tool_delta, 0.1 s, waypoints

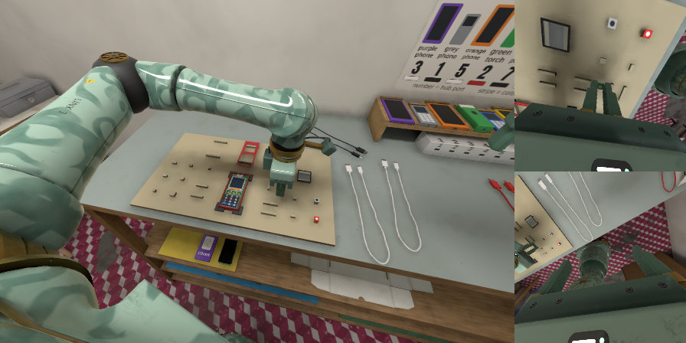R 341 141 156, 0 100 0, 88 0 -47, 110. L 59 388 303, 0 100 1, -21 1 -98, 12. Base. Head 28 47. Camera 438, 0 73 68, 100 0 0

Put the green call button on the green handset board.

R500500500500500500500 L430508498499500500499 B500500500 E500500
